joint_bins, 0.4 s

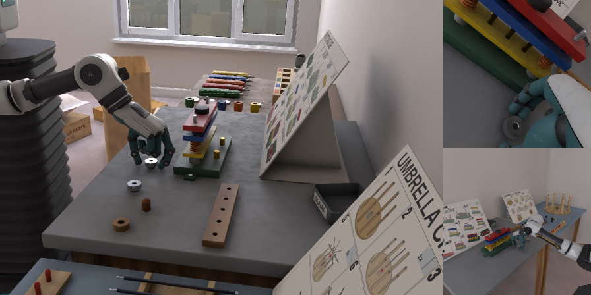R joints 19 31 94 24 -73 12, 533 -422 817, 0 0 -100, 99 -17 0, 39, tips 15 20 125, 23 73 125, 6 74 125, -10 40 66, -22 39 60. Torso joints 307. Base. Camera 675 -1300 1232, 2 92 -40, 100 -1 3

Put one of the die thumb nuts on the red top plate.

128 128 128 128 128 128 65 128 136 127 128 122 128 128 123 128 128 128 128 129 128 127 128 128 128 128
